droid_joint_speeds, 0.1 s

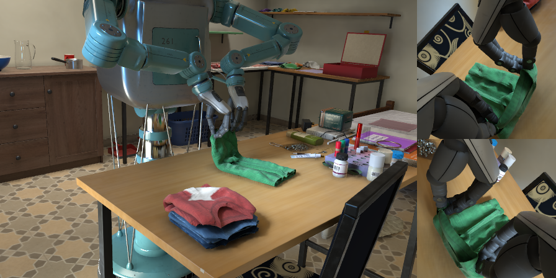R joints 70 29 -100 116 35 -65 69, 367 -24 113, -17 -2 -99, 84 52 -15, 0, tips 14 45 122, 20 54 125, 5 55 125. L joints 75 34 -110 126 28 -73 97, 346 77 114, -16 -5 -99, -97 20 15, 0, tips 11 -45 122, 20 -56 125, 4 -57 124. Torso joints 352. Base. Camera 1246 -840 440, -71 64 -28, 66 75 4

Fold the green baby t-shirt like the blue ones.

[0.20, -0.12, 0.04, -0.29, 0.44, 0.08, -0.18, 1.00, 0.000, 0.000, 0.000, 0.000, 0.000, 0.000, 0.000, 0.000, 0.000, 0.21, 0.04, 0.10, -0.24, 0.50, 0.26, -0.33, 1.00, 0.000, 0.000, 0.000, 0.000, 0.000, 0.000, 0.000, 0.000, 0.000, -0.002, 0.000, 0.000, 0.00]
